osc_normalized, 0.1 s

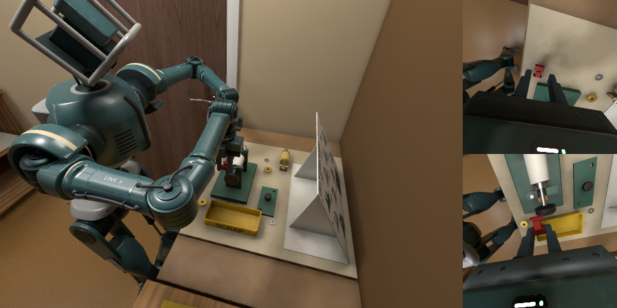R 399 18 182, 1 0 -100, 100 -10 0, 23. L 365 297 89, 0 0 -100, 100 -10 0, 34. Base. Camera 512 -564 715, -12 77 -63, 99 17 2

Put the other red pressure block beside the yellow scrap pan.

[-0.065, -0.117, -0.080, 0.000, 0.000, 0.000, 0.73, 0.000, 0.000, 0.000, 0.000, 0.000, 0.000, 0.39, 0.000, 0.000, 0.000]
